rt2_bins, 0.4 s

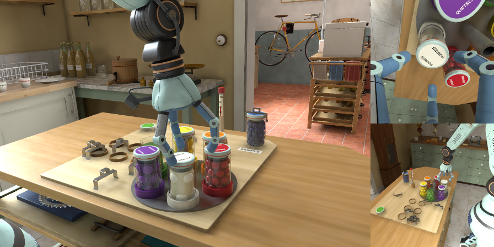R 346 -208 134, 8 -16 -98, 98 -16 10, 78, tips 0 -47 147, 41 24 147, -40 23 147. Base. Camera -143 -511 366, 81 51 -30, 52 -85 -4

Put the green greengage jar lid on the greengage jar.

0 161 163 153 136 126 125 112 128 128 128 128 128 128 128 128 128 128 128 128
